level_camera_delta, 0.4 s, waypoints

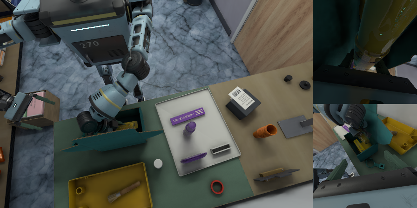R -505 656 215, 79 58 -18, -23 0 -97, 110. L -193 811 178, 55 84 0, -18 12 98, 55. Base. Camera 940, -3 93 37, 100 3 0

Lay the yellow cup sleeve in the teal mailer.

R500500500 L499555497500500500498 B500500500
